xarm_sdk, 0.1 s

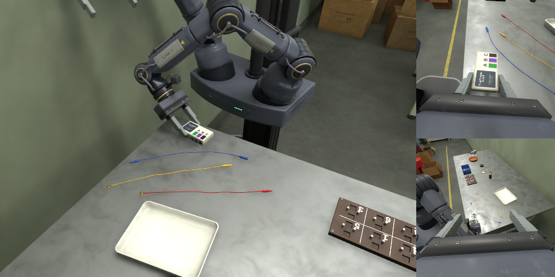R 533 -118 394, 10 82 -57, 99 -11 1, 110. L 438 43 20, -2 77 -64, 100 3 0, 56. Camera 1020 590 657, -59 -48 -65, -63 78 1
right.set_servo_cartesian([533.3, -117.7, 394.3, 178.5, -55.6, 84.7])
right.set_gripper_position(850)
left.set_servo_cartesian([437.5, 43.5, 20.1, -179.8, -50.2, 91.4])
left.set_gripper_position(429)

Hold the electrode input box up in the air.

right.set_servo_cartesian([533.2, -117.8, 394.3, 178.4, -55.5, 84.8])
left.set_servo_cartesian([437.0, 43.0, 20.1, -180.0, -49.9, 91.6])
left.set_gripper_position(354)
